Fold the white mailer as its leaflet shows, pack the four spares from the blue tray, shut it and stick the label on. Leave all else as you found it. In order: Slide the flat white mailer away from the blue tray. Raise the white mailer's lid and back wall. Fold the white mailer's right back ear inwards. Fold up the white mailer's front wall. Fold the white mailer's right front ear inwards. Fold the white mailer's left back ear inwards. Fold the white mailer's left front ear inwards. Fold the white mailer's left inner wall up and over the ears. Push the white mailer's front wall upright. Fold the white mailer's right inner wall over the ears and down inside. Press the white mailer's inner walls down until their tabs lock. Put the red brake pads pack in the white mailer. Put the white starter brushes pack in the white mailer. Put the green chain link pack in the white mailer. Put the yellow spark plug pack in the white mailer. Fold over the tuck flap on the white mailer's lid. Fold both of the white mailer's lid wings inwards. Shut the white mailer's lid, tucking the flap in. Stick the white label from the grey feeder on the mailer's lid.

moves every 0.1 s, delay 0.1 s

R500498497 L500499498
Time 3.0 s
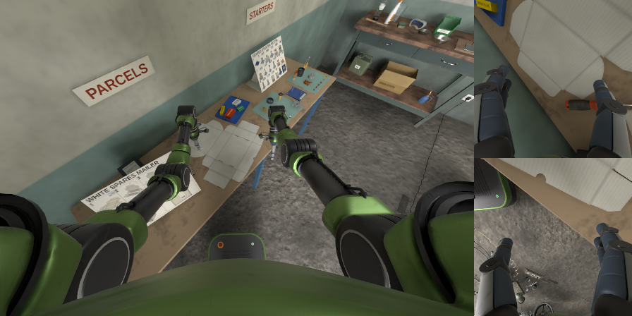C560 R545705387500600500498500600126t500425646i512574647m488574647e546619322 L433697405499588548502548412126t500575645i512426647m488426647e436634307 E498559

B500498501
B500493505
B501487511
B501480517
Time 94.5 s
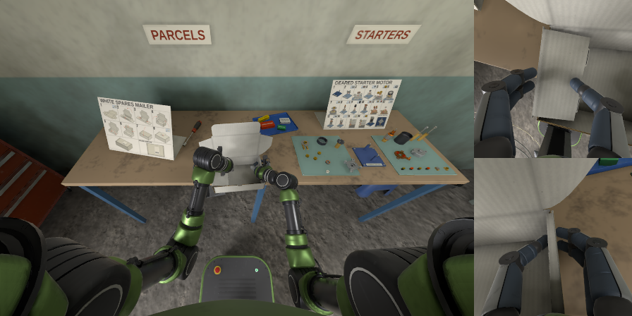C553 R523678375495556583600500506007t500488644i512512646m488512646e548661245 L471665354474590535596522515056t500538646i512466647m488463646e445659265 E500553

Rt500501500i500500499m500501500 L498503498502500500500
Rt500499500i500501500 L500505499502501498500
L501507500501502494500t500499501i500499500m500499500
L499513501501505489500t500494501i500503500m500503500
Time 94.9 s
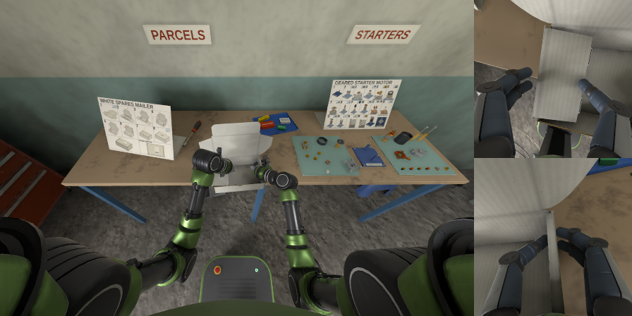C553 R523678375495556583600500506008t500487645i512513646m488513646e548661245 L470666354475590537597521515072t500549645i512460647m488460646e444659263 E500553

Rt500501500 L497519502501507484500t500488500i500508499m500508500
Ri500499500m500499500 L496524501501507484500t500482498i500513498m500513498
Rt500498501i500501501m500500501 L495526501501505487500t500474496i500518497m500519497
L497525500501503492500t500476496i500518497m500515497
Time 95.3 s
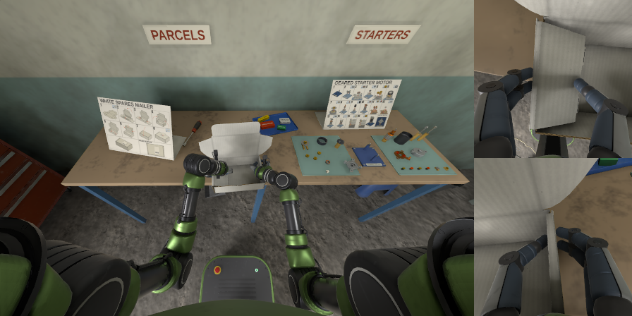C553 R523678375495556583600500506009t500487645i512513646m488513646e548661245 L470672355492592539599505509059t500541645i512465646m488466646e441660258 E500553

L498523500t500475494i500519496m500517497
L500519499502500499500t500481495i500519496m500518497
L501518498503500501500t500493499i500513498m500513498
L502515498504499503500t500501502i500508500m500507500
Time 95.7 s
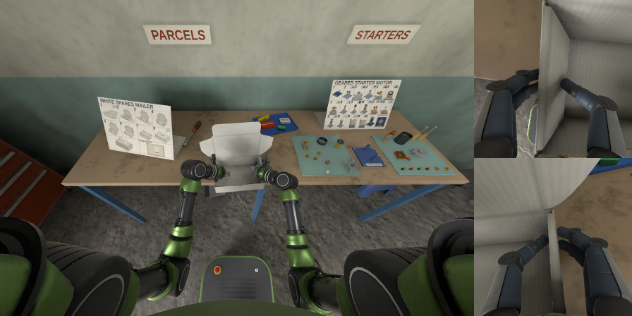C553 R524678375494556583600500507012t500485646i512514647m488514647e548661245 L469679355496591540600501508023t500518641i512478644m488478644e439661254 E500553

L503512499504499504500t500504502i500503500m500503500
L502509499503500505500t500501500i500501500m500501500
Ri500499499 L501505499503502504500t500504502i500498501m500498501
L499502498504502500500t500500502i500502501m500501501
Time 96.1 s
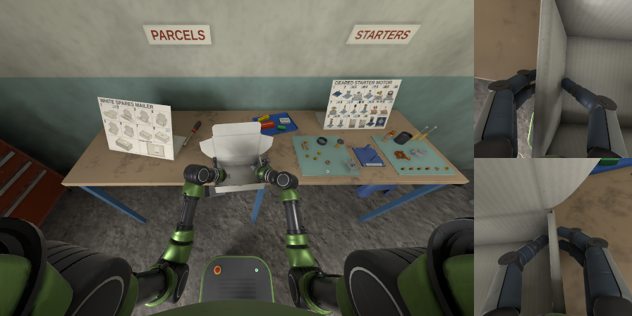C553 R524678375494556583600500507012t500485646i512514647m488514647e548661245 L469682355492589544600505508026t500521642i512477645m488478645e439661250 E500553

Ri500499500m500499499 L498500498505501496500t500494500i500507499m500506499
L495498498507500491500t500485495i500513496m500512496
L494498498509500488500t500484494i500513496m500513496
L494498498510500485500t500489496i500509497m500508498
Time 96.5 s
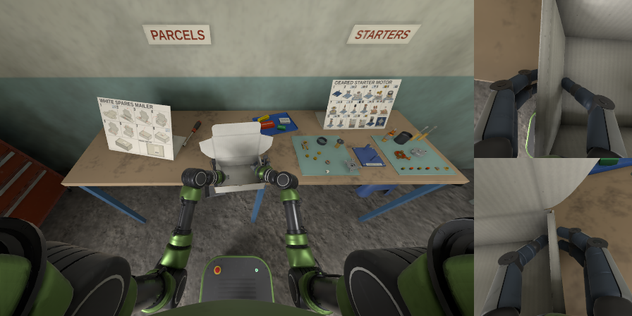C553 R524678375494556583600500507011t500485646i512514647m488514646e548661245 L468682355497587549600500507023t500520644i512480645m488480645e438661246 E500553

L494498498511499484500t500488496i500509498m500509498
L493498498510499483500t500485495i500510498m500510498
L493498498509498485500t500482493i500511497m500511497
L494497499506499489500t500480491i500511496m500512497
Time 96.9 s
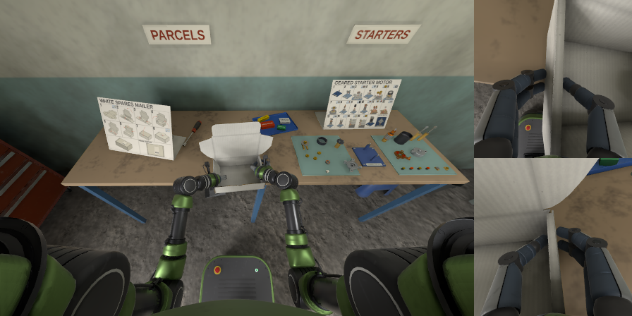C553 R523678375494556583600500507011t500485646i512513647m488513646e548661245 L466682354511581558598482507021t500521644i512483645m488482645e437661238 E500553

L496496499504499494500t500479491i500509497m500511497
L498495500t500479491i500509497m500512497
L499494500i500509497
Li500509497m500512497
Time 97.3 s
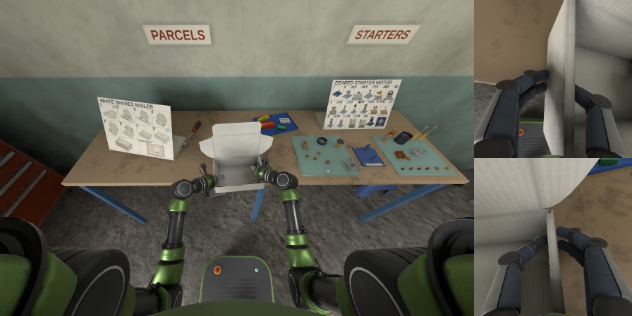C553 R523678375494556583600500507011t500485646i512513647m488513646e548661245 L466681354516577561597475507011t500514642i512487644m488485644e437661235 E500553

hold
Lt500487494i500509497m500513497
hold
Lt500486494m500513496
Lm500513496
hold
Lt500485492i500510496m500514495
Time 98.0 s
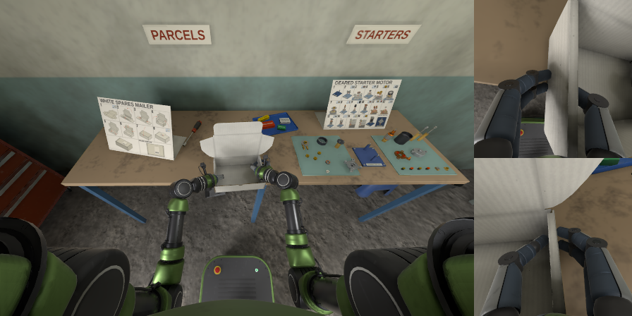C553 R524678375494556583600500507011t500485646i512513647m488513646e548661245 L465680354516577562597475507006t500511642i512489644m488487645e437661235 E500553

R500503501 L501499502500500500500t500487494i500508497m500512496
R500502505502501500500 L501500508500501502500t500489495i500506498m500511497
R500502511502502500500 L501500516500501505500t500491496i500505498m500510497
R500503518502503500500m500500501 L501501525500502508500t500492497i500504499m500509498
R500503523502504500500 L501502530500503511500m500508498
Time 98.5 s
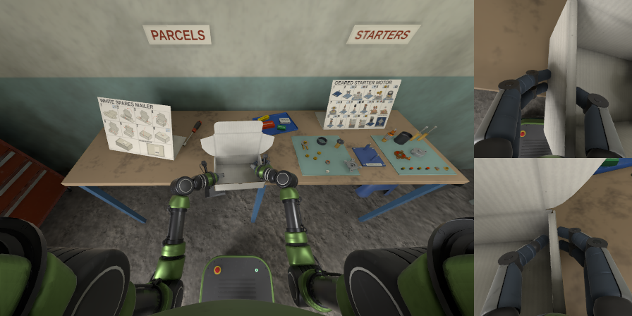C553 R524678378495556583600500506012t500485646i512514647m488514646e548661248 L466680359513578561598480505006t500511642i512489645m488486645e437661240 E500553

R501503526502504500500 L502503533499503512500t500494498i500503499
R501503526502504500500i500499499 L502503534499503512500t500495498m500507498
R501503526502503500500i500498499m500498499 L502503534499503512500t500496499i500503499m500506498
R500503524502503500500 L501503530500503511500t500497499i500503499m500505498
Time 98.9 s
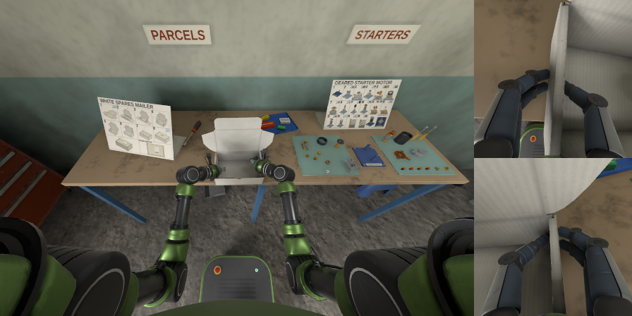C553 R524678385499556583600500502012t500485646i512515647m488515647e547661253 L466681368505580560600492503006t500510642i512488645m488487646e438661250 E500553

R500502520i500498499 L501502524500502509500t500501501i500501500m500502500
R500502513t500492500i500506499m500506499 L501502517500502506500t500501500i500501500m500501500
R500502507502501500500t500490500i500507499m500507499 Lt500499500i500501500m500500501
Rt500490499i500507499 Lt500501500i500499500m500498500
